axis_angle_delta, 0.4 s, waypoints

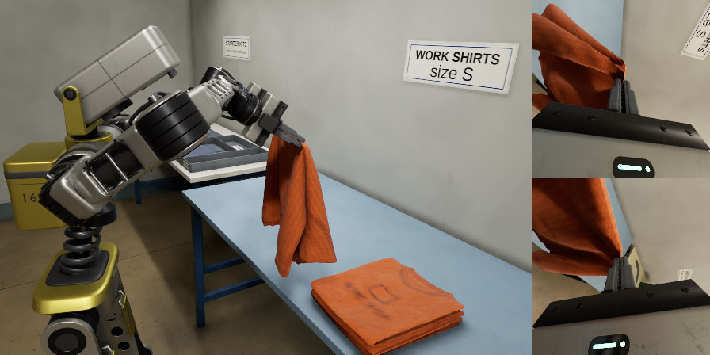R 520 -105 496, 85 0 -53, 53 0 85, 2. L 520 110 496, 85 0 -53, 53 0 85, 3. Base. Camera 263 -954 724, 20 92 -34, 98 -20 2

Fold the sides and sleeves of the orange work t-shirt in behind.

right position: 0.0 0.0 0.0; rotation: 0.84 0.27 0.48 0.1; gripper: 0.0
left position: 0.0 0.0 0.0; rotation: 0.04 -0.30 0.95 0.1; gripper: 0.0
base: 0.0 0.0 10.8
